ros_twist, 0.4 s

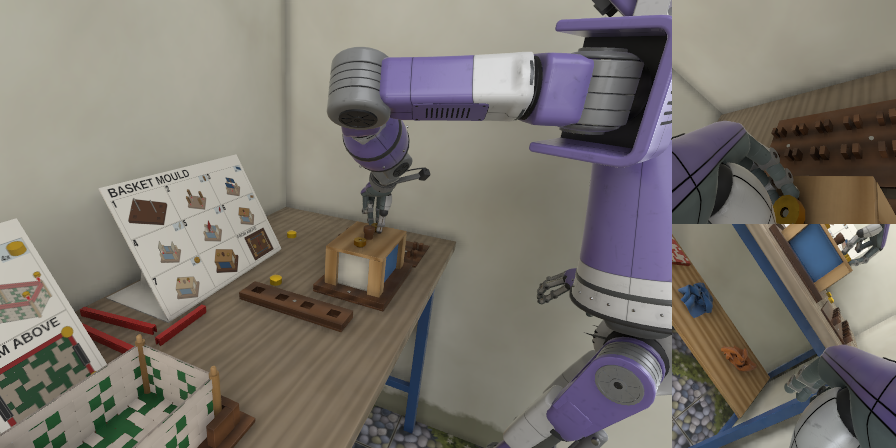R 96 -201 769, 31 -18 -93, 80 58 15, 96, tips 15 -12 123, 21 106 124, 4 106 125, -13 107 122. L 471 114 934, 0 1 -100, -88 48 0, 20, tips 16 -29 124, 24 -63 125, 6 -65 125, -10 -42 56. Base. Camera -193 823 1303, 71 -61 -36, -64 -77 4

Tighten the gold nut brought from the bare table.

right_twist: {linear: {x: 0.000, y: 0.000, z: 0.000}, angular: {x: 0.00, y: 0.00, z: 0.00}}
right_gripper: {position: 0.096}
right_thumb: {thumb_x: 0.000, thumb_y: 0.000, thumb_z: 0.000}
right_index: {index_x: 0.000, index_y: 0.000, index_z: 0.000}
right_middle: {middle_x: 0.000, middle_y: 0.000, middle_z: 0.000}
right_ring: {ring_x: 0.000, ring_y: 0.000, ring_z: 0.000}
left_twist: {linear: {x: 0.000, y: 0.001, z: 0.001}, angular: {x: 0.01, y: 0.00, z: -0.87}}
left_gripper: {position: 0.006}
left_thumb: {thumb_x: 0.000, thumb_y: 0.000, thumb_z: 0.000}
left_index: {index_x: 0.000, index_y: 0.000, index_z: 0.000}
left_middle: {middle_x: 0.000, middle_y: 0.000, middle_z: 0.000}
left_ring: {ring_x: 0.000, ring_y: 0.000, ring_z: 0.000}
cmd_vel: {linear: {x: 0.000, y: 0.000}, angular: {z: 0.000}}
